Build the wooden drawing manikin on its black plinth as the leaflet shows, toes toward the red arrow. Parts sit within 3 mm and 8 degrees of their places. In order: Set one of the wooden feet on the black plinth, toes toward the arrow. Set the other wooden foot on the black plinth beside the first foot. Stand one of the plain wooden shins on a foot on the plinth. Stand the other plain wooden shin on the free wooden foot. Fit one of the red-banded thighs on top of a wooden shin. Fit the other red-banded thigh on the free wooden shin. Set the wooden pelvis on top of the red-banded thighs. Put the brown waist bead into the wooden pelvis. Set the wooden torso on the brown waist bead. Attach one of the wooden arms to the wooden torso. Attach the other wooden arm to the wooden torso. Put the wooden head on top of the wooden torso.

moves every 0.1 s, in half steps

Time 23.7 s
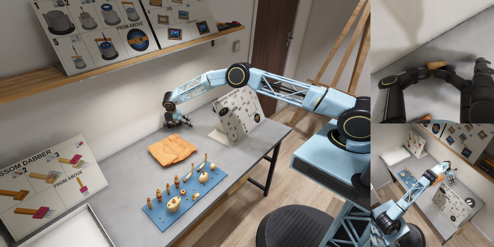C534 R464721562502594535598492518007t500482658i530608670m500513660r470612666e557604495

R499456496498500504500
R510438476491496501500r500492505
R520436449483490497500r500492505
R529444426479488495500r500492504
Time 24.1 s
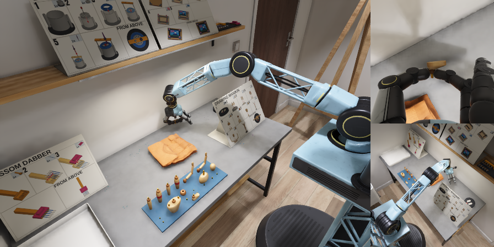C534 R467709555500596528597493523007t500482658i530608670m500513660r470601673e561592496

R535456410477488494500r500492504e535426508
R537466403473486492500e533436506
R539472402474486491500e532450511
R538476400473486490500e539468524
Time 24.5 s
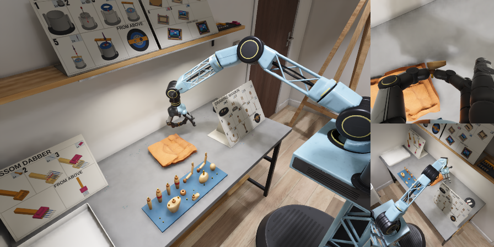C534 R475702534503599513594493533007t500482658i530608670m500513660r470595676e569577497

R539476399473486490500e536478526
R536474402475486488500
R538474400475486488500e525486519
R537476399474486487500e526498526
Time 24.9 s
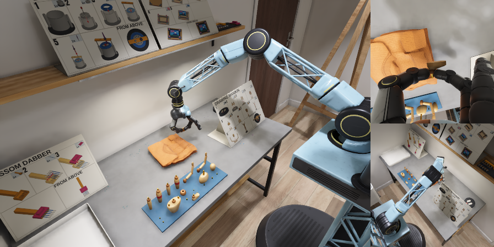C534 R483697513510599497589492544007t500482658i530608670m500513660r470595676e575571501

R540476404475488486500e522500521
R539476402475488486500e510496508
R540476401475486486500e512504514
R547476406477486484500e517512525
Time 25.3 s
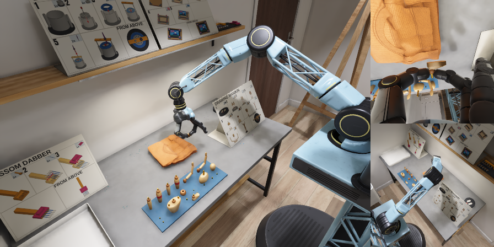C534 R492692492521596482584492554007t500482658i530608670m500513660r470595676e579570504

R557478414477486484500
R567476421477486484500
R578476431477486482500e533512533
R589476442479486481500e538516540
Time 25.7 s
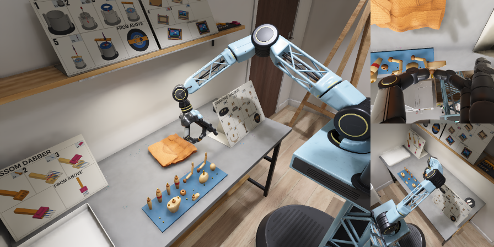C534 R507687476534590472577491563007t500482658i530608670m500513660r470595676e585570509

R597478457479486480500e538506534
R600478464479486480500
R602482475479486481500
R604488478481486479500
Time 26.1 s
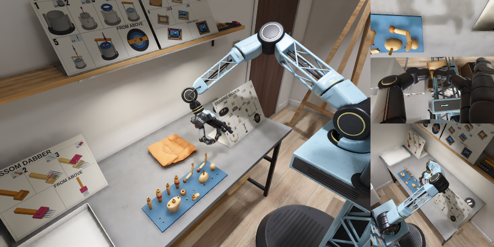C534 R529683469547581465569491571007t500482658i530608670m500513660r470595676e594569515

R606498480481486479500
R598520480482486478500
R586546484483488480500
R558574489489490484500
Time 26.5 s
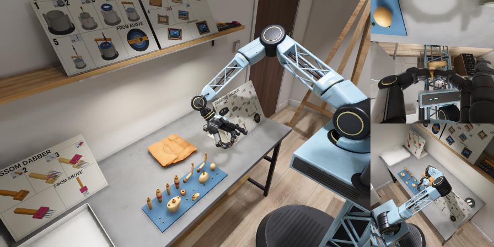C534 R549688466561569461561490578007t500482658i530608670m500513660r470595676e599574520

R530592494493494490500
R509590496
R502578499499500498500
R500560500e481538501
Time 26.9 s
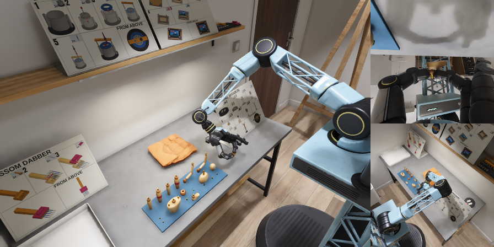C534 R551706465564566460560490579007t500482658i530608670m500513660r470595676e593588524

R501546502
R500524500
hold
hold
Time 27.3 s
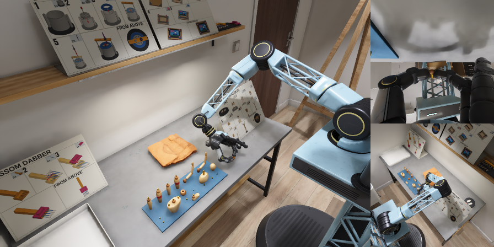C534 R551711465564566460560490580007t500482658i530608670m500513660r470595676e591592523

hold
R500502500
R500506500
R500510500
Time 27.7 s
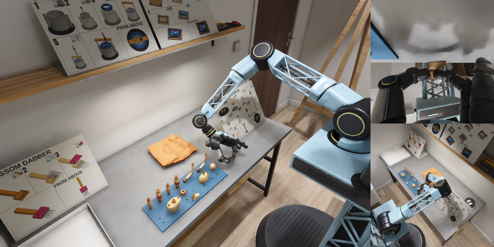C534 R551712465564566460560490579007t500482658i530608670m500513660r470595676e591592523

R500512500
R500512500
R499512498
R499512498
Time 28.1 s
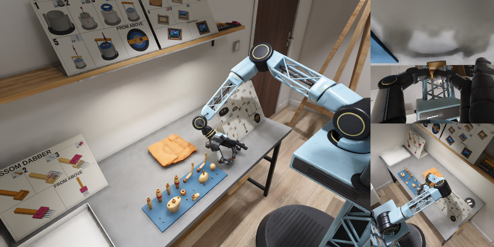C534 R551714465564566460560490579007t500482658i530608670m500513660r470595676e591594524

R500512500
R500512500
R500512500
R500510500
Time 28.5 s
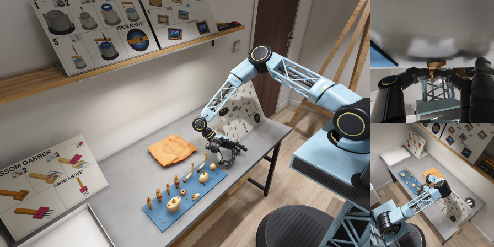C534 R551717465564566460560490579007t500482658i530608670m500513660r470595676e590596524

R500510500
R500508500
hold
R500500500
hold
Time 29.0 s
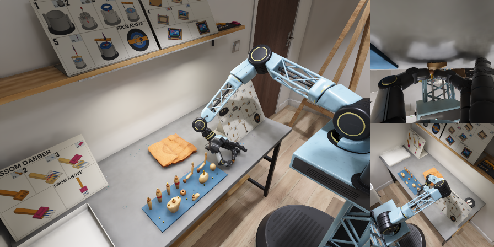C534 R550717465564566460560490579007t500482657i530608670m500513659r470595676e590597524

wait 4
Rt500503498m500495498
Rt500500499m500499500
Rt500499500m500501500
Rt500499500
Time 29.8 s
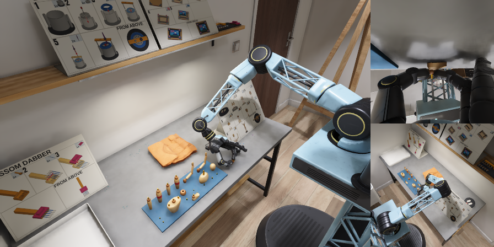C534 R550717465564566460560490579008t500482657i530608670m500513660r470595676e590597524

Rt500499500m500502500
R503500500t500498500
Rt500494500i500501499m500506500r500502499
Rt500492500i500508494m500509500r500515492
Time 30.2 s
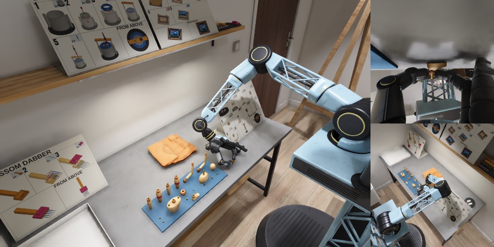C534 R551717465564566460560490579013t500480657i530608670m500516660r470595676e590597524

Rt500494500i500507495r500520489
Rt500497500i500515488r500520488
Ri500511491r500515489
Ri500509493r500510492
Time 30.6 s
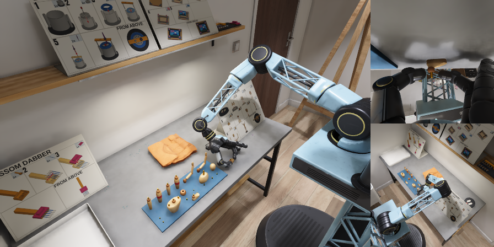C534 R551717465564566460560490579026t500474657i530617663m500524660r470617663e590597524

R500490500t500500501i500508493r500507494
R500474500i500505496
R500456500i500503497
R500444500r500501499
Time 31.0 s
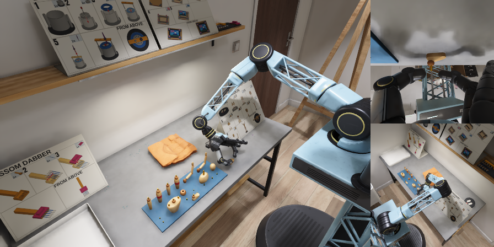C534 R551712465564566460560490579026t500474658i530624658m500524660r470624658e591593524

R500446500i500502498
R500454500
R500468500i500504496
hold
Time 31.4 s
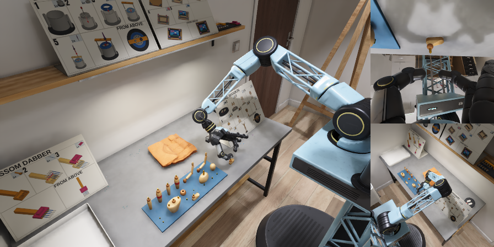C534 R551703465563567461560490579026t500474658i530623659m500524660r470625657e594586523

hold
hold
Rt500498503i500504496m500502503
Rt500485513m500516513
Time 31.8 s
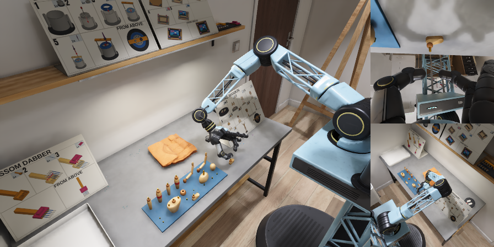C534 R551702465564566460560490579027t500474659i530622660m500524660r470625657e594586523

Rt500461521m500541520
Rt500446516m500551515
Rt500452506m500544505
Rt500468498m500525499
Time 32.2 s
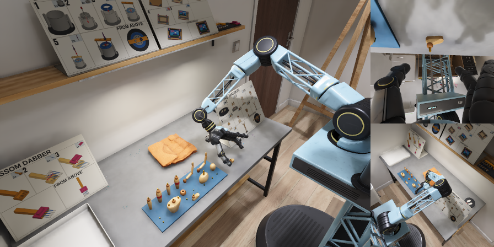C534 R551703465564566460560490579127t500425680i530622660m500575680r470625657e594586523

Rt500483496m500515498
hold
hold
R499496498506488508500t500501500i500503497m500495500
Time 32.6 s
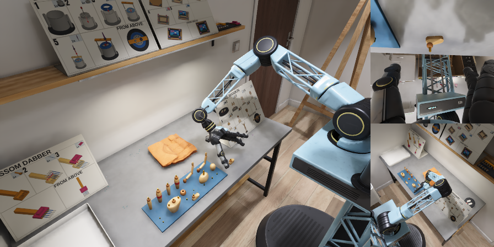C534 R551703465564566460560490579152t500409676i530622660m500590678r470625657e594586523

R499492498511476519500t500505500m500491500
R498490497514472524500t500509500m500489500
R499490498513472525500t500511499m500490499
R499492498513470525500t500510499m500490499
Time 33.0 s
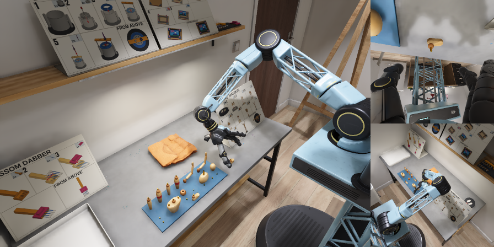C534 R550701465558578478546491589137t500417676i530621660m500578679r470625657e594577519

R500492497511470526500t500508499m500490499
R499492498509472528500t500507500m500490500
R500492500510472528500t500507500m500490500
R500492500507472527500t500507500m500489500
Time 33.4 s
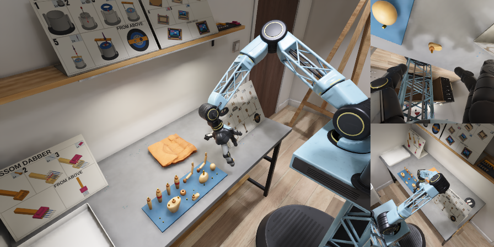C534 R550700466545589495527491596115t500427676i530621660m500565678r470625657e597566515

R500492497505472528500t500508500m500488500
R501492502504472527500t500508499m500488500
R503492500502472528500t500509500m500488501
R502492499501472529500t500509500m500489500
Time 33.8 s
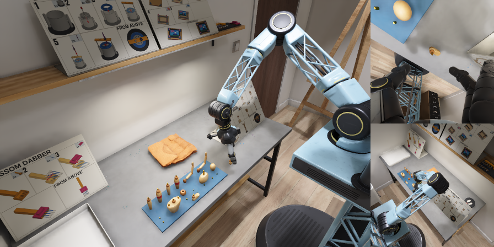C534 R549699466527596505508492599092t500435676i530621660m500551678r470625657e604558514

R501492502501472529500t500509500m500489500
R501494502498472528500t500510500m500488500
R501494502497472527500t500510500m500488500
R502496503495472528500t500509500m500488500
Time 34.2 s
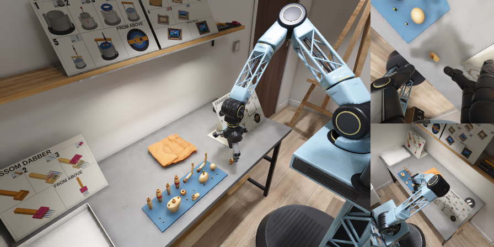C534 R549698466505600508488493599068t500446676i530621660m500537678r470625657e613551514

R501496504493472529500t500510500m500489500
R501498504492472527500t500511500m500495500
R502500506491472526500t500512500m500495500
R501502504490472527500t500512500m500496500
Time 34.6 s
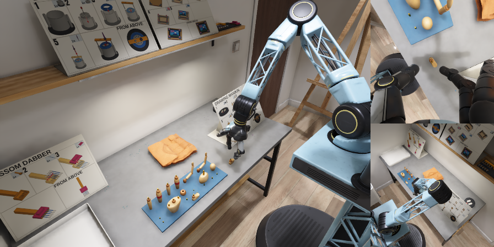C534 R549697467485599502468493595047t500457676i530621660m500528678r470625657e626550518

R502506503488474528500t500512500
R503506505487474526500t500512500
R502508506486472525500t500502499i500503497m500496499r500499501
R502508506484472523500t500504498i500501499m500491497r500496503
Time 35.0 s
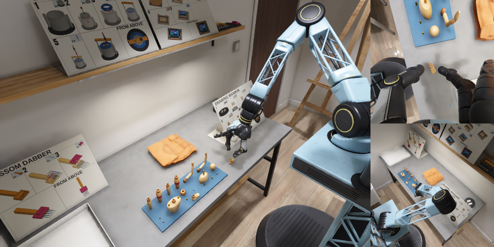C534 R548698467468594488451494587031t500469676i530621660m500524678r470625657e640555524

R503510505484474523500t500503500i500504496m500501500r500500499
R502518503487482516500t500501500i500504496m500501500r500501499
R501528502493490507500t500504499i500503498m500497499r500499501
R498522501t500501501i500505496m500503501r500501499
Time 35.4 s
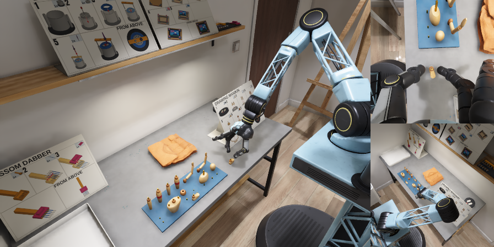C534 R549702467460588475439495579027t500471675i530620661m500521677r470624658e648562530

R498508501498500501500t500500501m500501500
R501500502t500503499i500501499m500497499r500499501
Rt500502500i500502498m500502501r500502499
R500504500
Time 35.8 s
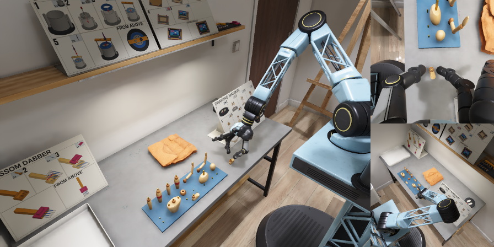C534 R549703467460588475439495579023t500473675i530622659m500520677r470624658e648563531

R500516503e504530517
R501532504e504550527
R501546504m500501500
R501550502
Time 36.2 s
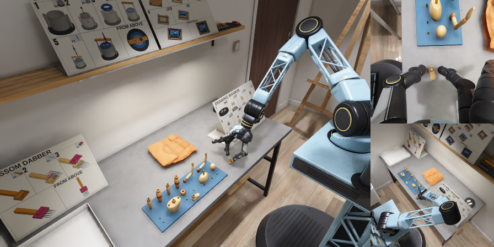C534 R549709468460588475439495579026t500474676i530623659m500524678r470625657e648572535

R500544500
R500532500
R500516500503502500500
hold
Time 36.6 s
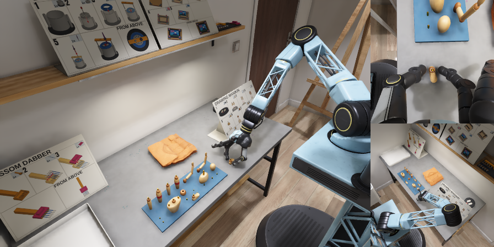C534 R549716468460588475439495579027t500474676i530623659m500524678r470625657e648581539

hold
hold
Rt500501500i500502498m500498500
Rt500504500m500495500
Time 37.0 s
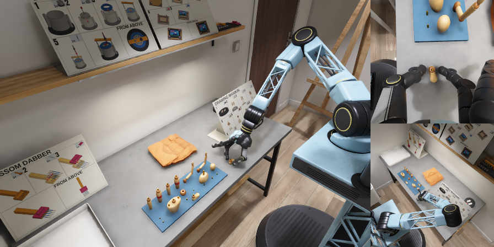C534 R549716468460588476440494580027t500474676i530623659m500524678r470625657e648582539

hold
Rt500504500m500495500
Rt500504500m500495500
Rt500504500m500495500
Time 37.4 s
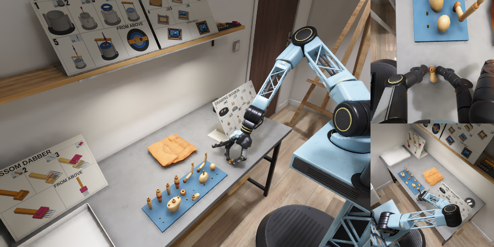C534 R549716468460588476440494580016t500478676i530622660m500518678r470625657e648582539

Rt500504500m500495500
Rt500504500m500495500
Rt500503499m500494498r500499501
Rt500508497i500499500m500486494r500496503
Rt500513494i500495504m500478489r500492507
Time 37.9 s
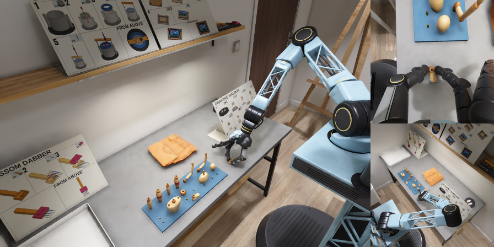C534 R549716468460588476440494580010t500481676i530621660m500515678r470624658e648582539

Rt500514494i500493506m500478489r500493506
R500496500t500515494i500494505m500477489r500492506
R500476500i500495503r500492506
R495454503i500496503r500492506e500440476
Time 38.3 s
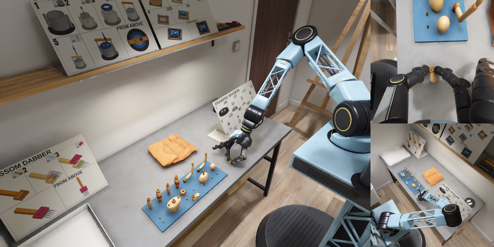C534 R549715468460588476440494580009t500482675i530611668m500514678r470614666e648579538

R476440514i500498501r500492505e504440475
R456436528e499444474
R435438540e487450475
R423440544500504500500i500497502r500495503e478460479
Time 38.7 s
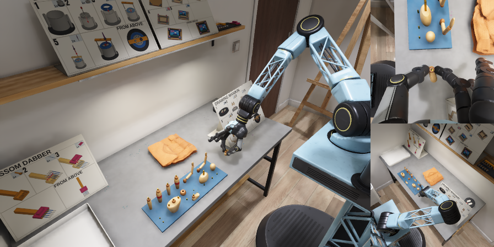C534 R540701473460588476440494580009t500482675i530608670m500514678r470606671e648567533

R417446549498516501500i500495503r500493504e471466479
R417450553498530501500e463456472
R416452551500536500500
R416452551500538500500i500498501r500498501
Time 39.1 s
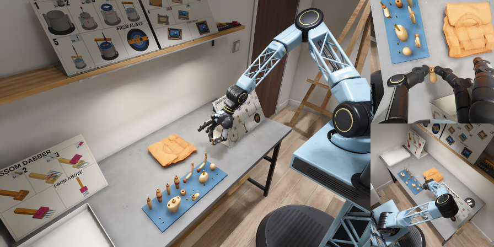C534 R523691484456588483455495589009t500482675i530603673m500514678r470599675e640559528

R419452555501540502500
R421452558501540502500i500498501
R424456563503540500500
R430460574503540500500
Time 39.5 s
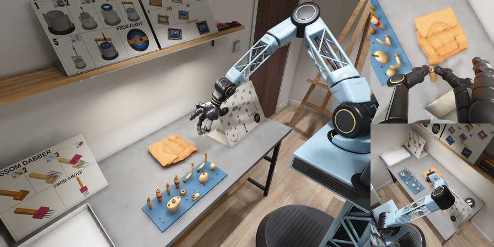C534 R506681496454588496482495598009t500482675i530602674m500514678r470598675e630552521

R436462579501538502500i500498501r500499500
R443466586501538502500
R453472594503540500500
R461476598503540500500i500498501r500497501
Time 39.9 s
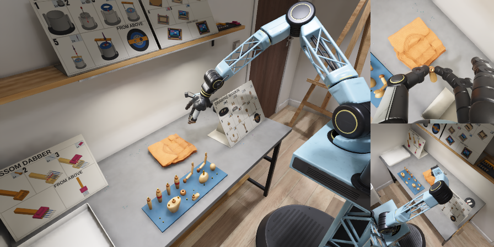C534 R493674514454588509511495599009t500482675i530600674m500514678r470597675e623551518

R473482602503538500500
R485488608503538500500
R498496609503540500500
R509502606503540500500
